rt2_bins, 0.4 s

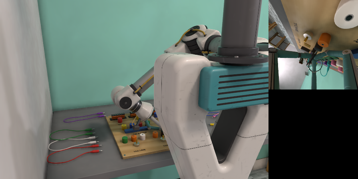R 489 -162 38, -11 -79 -60, 99 -13 -1, 5, tips 0 -12 165, 4 6 164, -5 6 164. Base. Camera -292 259 516, 91 -28 -31, -29 -96 -1

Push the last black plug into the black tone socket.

0 129 132 125 130 127 128 255 128 128 128 128 128 128 127 128 129 128 128 128
